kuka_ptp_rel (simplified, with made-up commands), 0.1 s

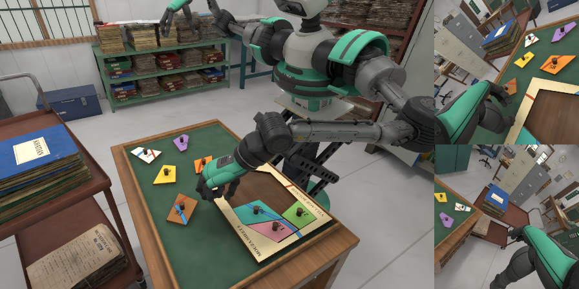R joints 130 78 -75 115 -89 97 -143, 443 -312 335, 0 0 -100, 100 0 0, 96, tips 15 -12 123, 21 106 124, 4 106 125, -13 107 122, -28 104 102. L joints 82 65 -69 89 91 -58 -13, 603 300 68, 0 -1 -100, -83 56 -1, 23, tips 15 -28 124, 24 -66 125, 6 -66 126, -10 -40 66, -21 -39 60. Torso joints 188. Base. Camera 794 653 489, -39 -73 -56, -88 47 -1

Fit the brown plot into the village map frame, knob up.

R: PTP_REL {A1 0.01, A2 0.06, A3 0.02, A4 0.12, A5 0.02, A6 0.01, A7 0.06}
L: PTP_REL {A1 0.86, A2 -5.43, A3 0.63, A4 -7.35, A5 1.86, A6 -2.52, A7 -6.89}
L: GRIP(22.6)
